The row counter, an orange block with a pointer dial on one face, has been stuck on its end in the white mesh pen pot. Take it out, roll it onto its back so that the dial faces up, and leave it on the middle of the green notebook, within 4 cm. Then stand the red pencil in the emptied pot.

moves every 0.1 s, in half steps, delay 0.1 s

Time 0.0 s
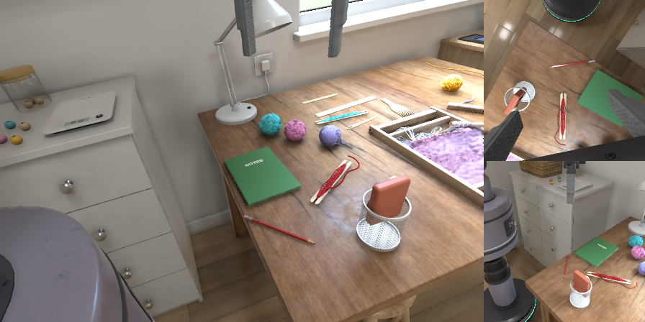C536 R514527346500600500410500544110e460430294

hold
R500502500500502500500
R503504501499506498500
R508508503500512496500
R512514503501520493500
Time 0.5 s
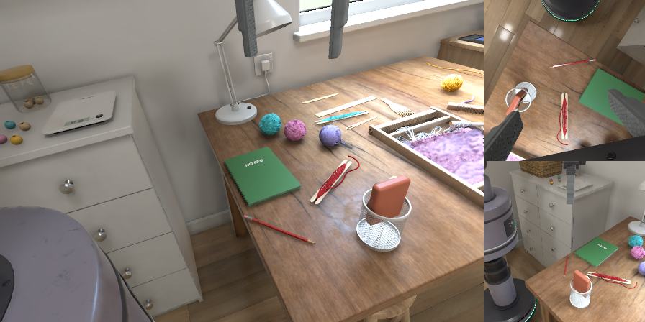C536 R514528346501600500412501547110e460430295

R519520503500528489500
R524524505499536487500
R527530506500542485500
R531532506498548481500
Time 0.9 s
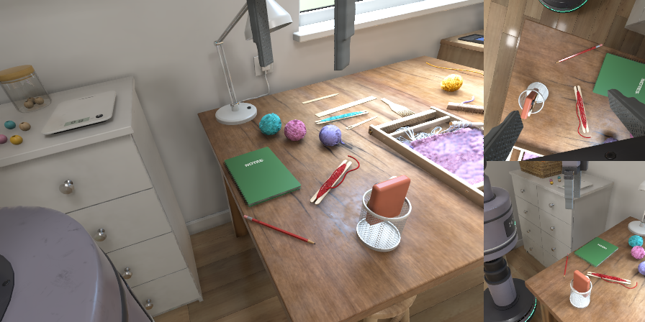C536 R519532347509600498426508567110e461431296

R531534506500550480500
R531534506500550480500
R532534503500552480500
R532534503500552480500
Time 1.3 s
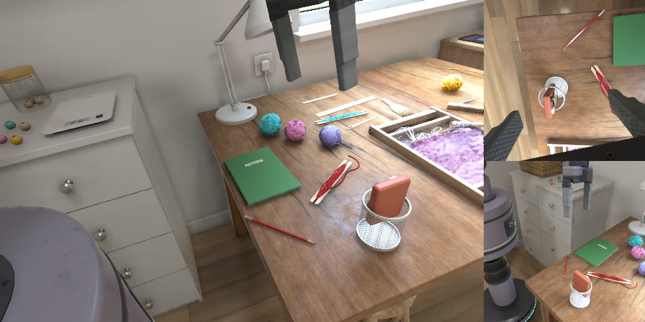C536 R526540347520598491459517590110e464435302

R531534506500550480500
R530534504499550478500
R530534504497552479500
R530534504498552481500
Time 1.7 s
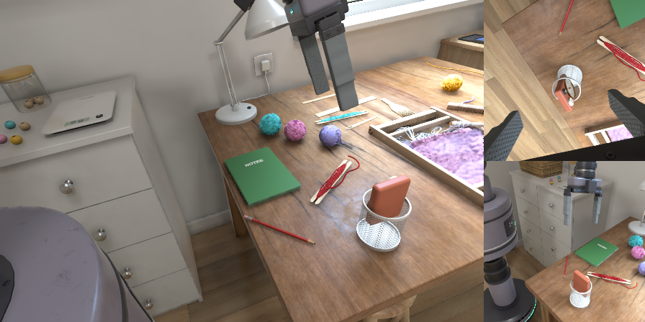C536 R532548348528594480500521598110e468441309

R528536505500550480500
R528536503500550480500
R528534503500550480500
R528534503499550478500
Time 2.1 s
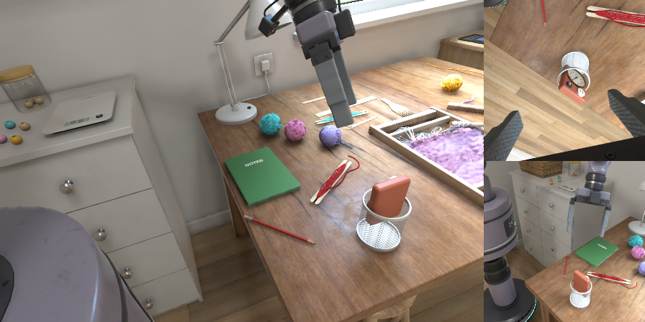C536 R539555349530590467541519589110e474452318

R528534503497550479500
R528534503498550481500
R528536503500550480500
R526536504500550480500
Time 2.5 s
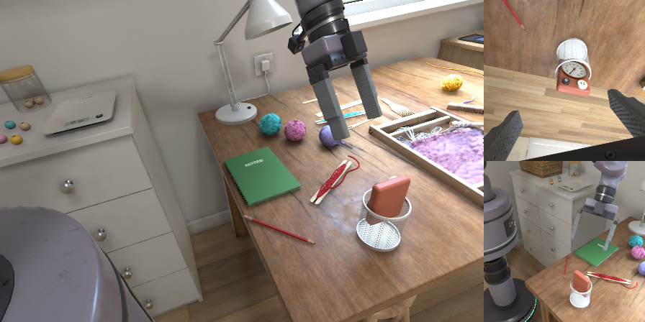C536 R545563349527585454574512566110e480467325

R525538502499546483500
R527542497500540485500
R526546490499528487500
R526546484499514492500
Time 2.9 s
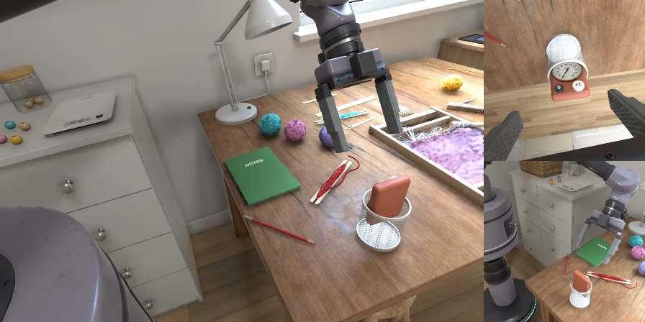C536 R550572349519582445593502537110e486488330

R520540482500506496500
R514528487
R506514495
hold
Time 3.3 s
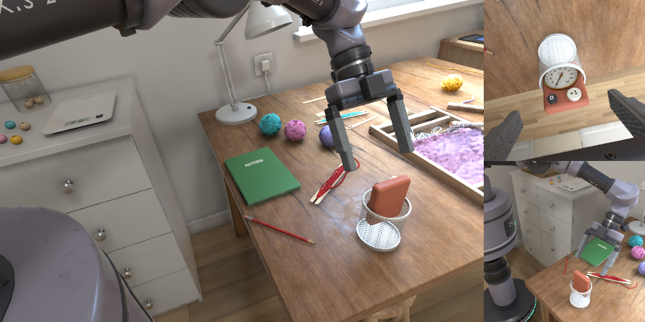C536 R554579346519581444595500532110e489498329

hold
R500500500500500500496
R501506497
R503512492500500500484
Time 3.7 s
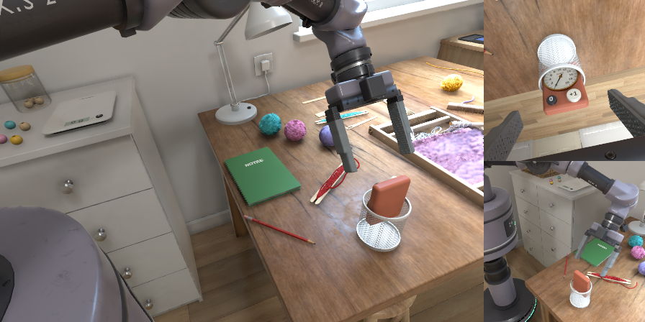C536 R554580346519581444595500532110e489498329

R505522482
R507532477500500500489
R511536475
R509536476
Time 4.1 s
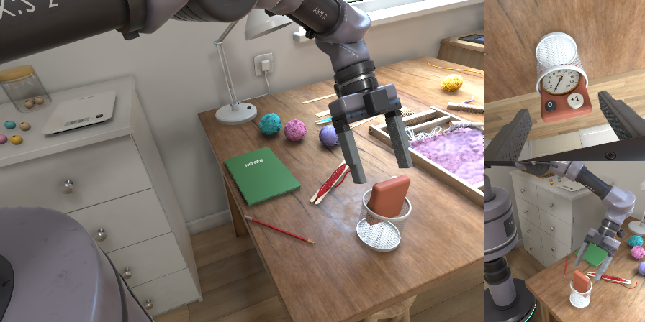C536 R555585342519581444595500532086e491499328

R506524484
R503512492
R503506497
hold
